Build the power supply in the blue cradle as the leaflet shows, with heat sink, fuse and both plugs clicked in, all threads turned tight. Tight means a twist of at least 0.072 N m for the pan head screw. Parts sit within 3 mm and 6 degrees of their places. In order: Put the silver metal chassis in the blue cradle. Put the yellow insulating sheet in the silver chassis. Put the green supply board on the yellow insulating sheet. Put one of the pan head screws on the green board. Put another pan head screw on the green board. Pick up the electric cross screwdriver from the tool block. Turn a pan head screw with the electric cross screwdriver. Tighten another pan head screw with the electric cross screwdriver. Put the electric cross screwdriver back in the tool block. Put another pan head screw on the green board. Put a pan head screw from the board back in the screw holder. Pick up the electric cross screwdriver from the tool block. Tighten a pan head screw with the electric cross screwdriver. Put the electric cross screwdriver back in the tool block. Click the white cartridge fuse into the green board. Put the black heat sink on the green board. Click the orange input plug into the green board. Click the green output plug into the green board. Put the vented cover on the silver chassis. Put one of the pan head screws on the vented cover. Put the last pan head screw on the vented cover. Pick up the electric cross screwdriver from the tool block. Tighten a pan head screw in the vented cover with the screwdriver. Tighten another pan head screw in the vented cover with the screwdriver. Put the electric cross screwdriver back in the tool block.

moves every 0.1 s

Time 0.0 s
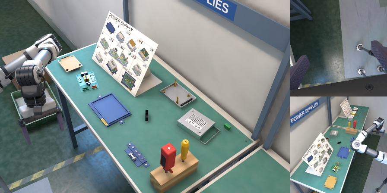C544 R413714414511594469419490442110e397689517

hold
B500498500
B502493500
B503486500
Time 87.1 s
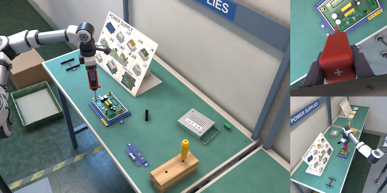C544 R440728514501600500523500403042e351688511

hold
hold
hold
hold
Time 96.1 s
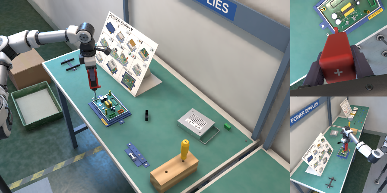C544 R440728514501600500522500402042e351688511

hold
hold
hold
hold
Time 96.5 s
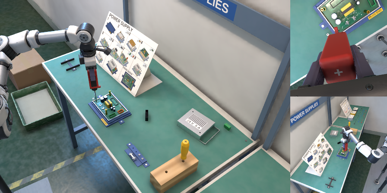C544 R440728514501600501522500402042e351688511

R500506501
hold
hold
hold
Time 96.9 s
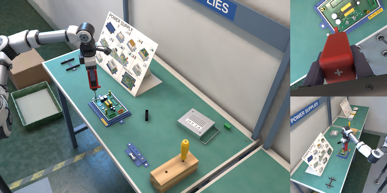C544 R440728514501600501522500402042e351688511

hold
R500507501
R500507500
hold
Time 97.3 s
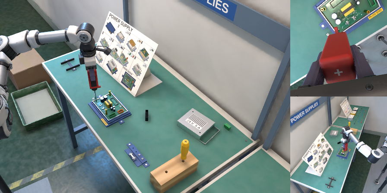C544 R440728514501600501522501402042e351688511

hold
hold
hold
hold
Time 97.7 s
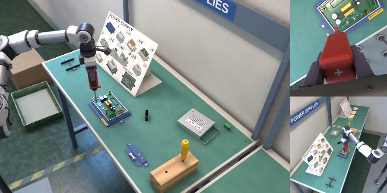C544 R440728514501600501522501402042e351688510

hold
R500503501500498501500
R500499500500496501500
R500494501500499501500
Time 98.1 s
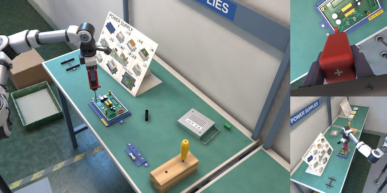C544 R441728514500600501525500403042e351687510

R500490500500503500500
R500491500
R500496499500502500500
hold
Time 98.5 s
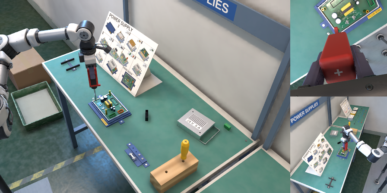C544 R440726514500600501521501402042e352686510

hold
R499499501
R499499501500501499500
R498499502
R498500501
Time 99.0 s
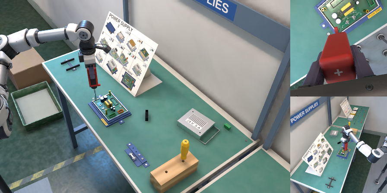C544 R440726514501600501520500402042e351686510

hold
R499501500
hold
R499500499
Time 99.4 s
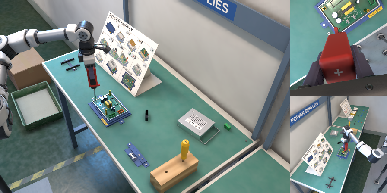C544 R440726514501600501520500402042e351687510

R500499498
R501499497
hold
R501499499
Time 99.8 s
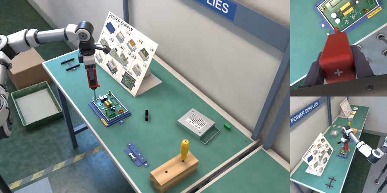C544 R440726514501600501520500402042e351687510

R502499500
R502499500
R502499501
hold
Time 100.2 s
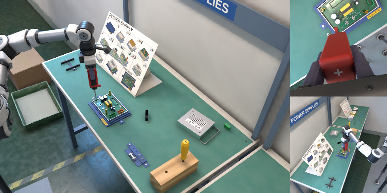C544 R441726514501600501520500402042e351687510

R500499501
R499499502
hold
R498499501
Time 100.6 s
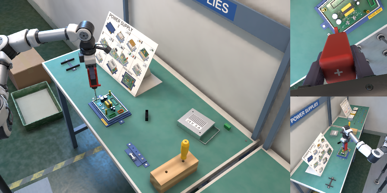C544 R441726514501600501521500402042e351687510

R498500499
R498500498
R500499498
R501499499
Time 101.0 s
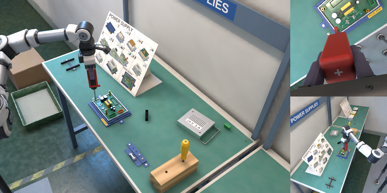C544 R440726514501600501520500402042e351687510

R501499500
R500500501
R500503501
R500505500
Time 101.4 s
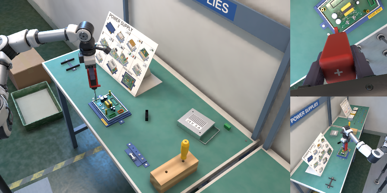C544 R440727514501600501520500402042e351687510

R500505499
hold
R500502500
hold
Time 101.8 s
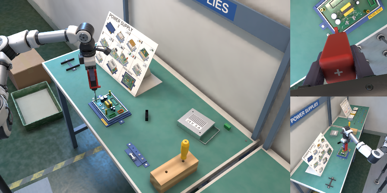C544 R440728514501600501520500402042e351688510

R500503501
hold
hold
R500504500
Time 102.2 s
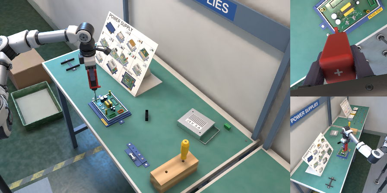C544 R440728514501600500521500402042e351688510

hold
hold
hold
hold
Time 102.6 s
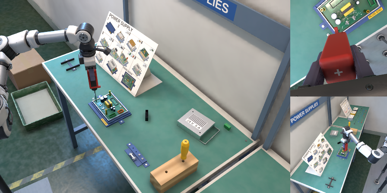C544 R440728514501600501521500402042e351688510

hold
hold
hold
hold
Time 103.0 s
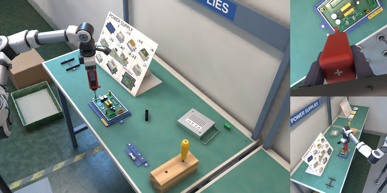C544 R440728514501600501521500402042e351688510

R500505501
R500506501
hold
hold
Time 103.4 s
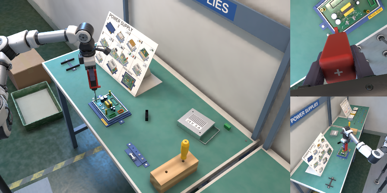C544 R440728514501600501521500402042e351688510

R500507501
hold
hold
hold
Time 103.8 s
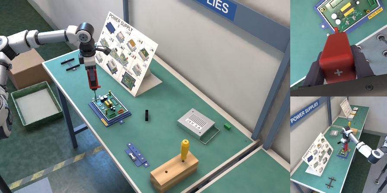C544 R440728514501600500521500402042e351688511

hold
hold
hold
hold
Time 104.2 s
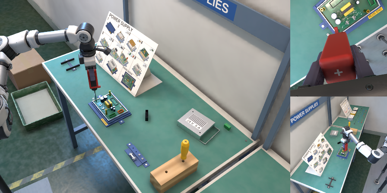C544 R440728514501600500521500402042e351688511

hold
hold
hold
hold
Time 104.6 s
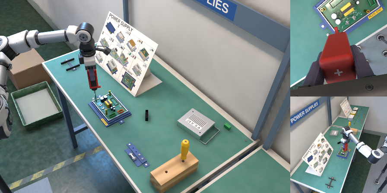C544 R440728514501600500521500402042e351688511

hold
hold
hold
hold
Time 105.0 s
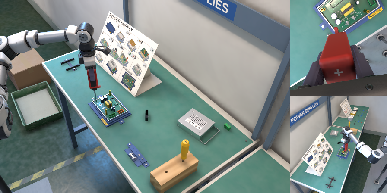C544 R440728514501600500521500402042e351688511

hold
hold
hold
R500507501
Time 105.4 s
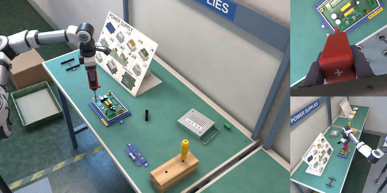C544 R440728514501600501521500402042e351688510

hold
hold
hold
hold
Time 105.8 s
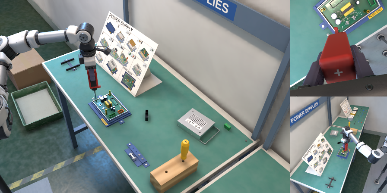C544 R440728514501600500521500402042e351688511

R500504500500498500500
R501499501500495500500
R501491500
R501481500500498500500
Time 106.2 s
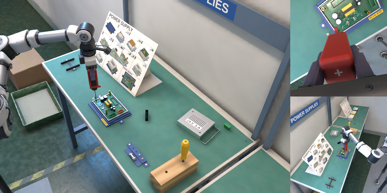C544 R440727514501600500525500403042e351687510

R501470499
R506465498
R523472493500501500500
R539484487500502500500
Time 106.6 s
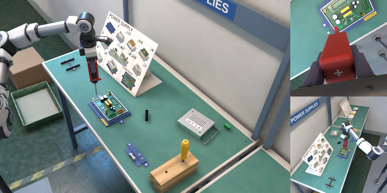C544 R444715513501600500525500403042e356681509

R549492484500502500500
R550495484500502500500
R548499485501503499500
R542505487501503499500
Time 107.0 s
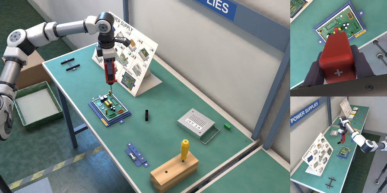C544 R464713507501600500522500402042e376678507

R527515493
R511522497500501500500
R501517500
hold
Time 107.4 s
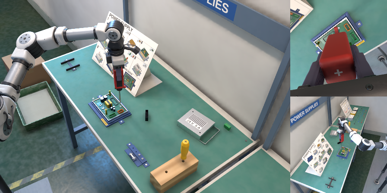C544 R471720505501600500520500402042e382681507

hold
R500499500
R500500500
R500505500
R500510500500501500500
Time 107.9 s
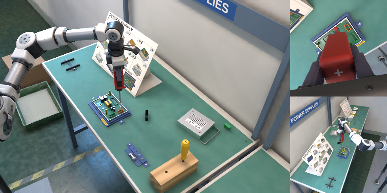C544 R471721505501600500520500402042e382681508

R500512500
R500510500
R500509499
R500508499
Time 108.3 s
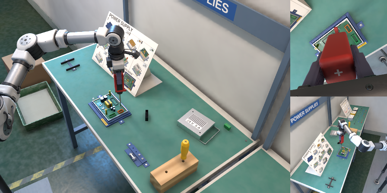C544 R471726505501600500519500402042e382684508

R500507500
R501510501
R501510501
hold
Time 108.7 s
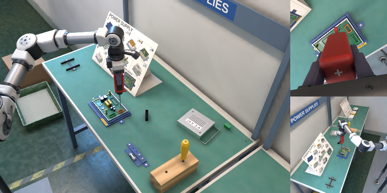C544 R471726504501600501519501402042e382684509

R501511501
hold
hold
hold
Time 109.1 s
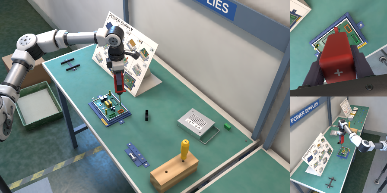C544 R471726504501600501519501402042e382684508

hold
hold
hold
hold
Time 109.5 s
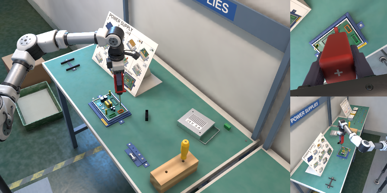C544 R471727504501600501519500402042e382684509

hold
hold
hold
hold
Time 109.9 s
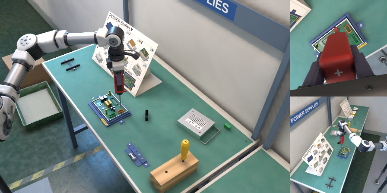C544 R471727504501600501519500402042e382684509

hold
R500509501
hold
R501509501
